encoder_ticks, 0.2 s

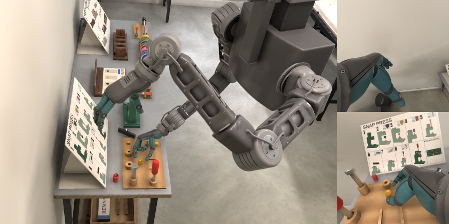R joints -28 9 -12 96 -31 -12 96, 392 -163 46, 44 56 -70, 80 -60 2, 22, tips 15 21 125, 16 73 126, 6 43 74, -10 40 66. L joints 83 28 -48 87 51 -102 40, 633 160 642, 0 0 -100, -100 0 0, 96, tips 15 12 123, 21 -106 124, 4 -106 125, -13 -107 122. Torso joints 545. Base. Camera 911 862 1319, -39 -65 -65, -90 42 12
1730,2148,1911,3135,1693,1910,3136,22,15,21,125,16,73,126,6,43,74,-10,40,66,2998,2369,1498,3039,2626,888,2507,96,15,12,123,21,-106,124,4,-106,125,-13,-107,122,545,0,0,2048

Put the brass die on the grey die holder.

1746,2123,1916,3104,1678,1922,3129,22,15,20,125,15,73,126,6,43,75,-10,40,66,2998,2369,1498,3038,2626,888,2507,96,15,12,123,21,-106,124,4,-106,125,-13,-107,122,545,0,0,2048
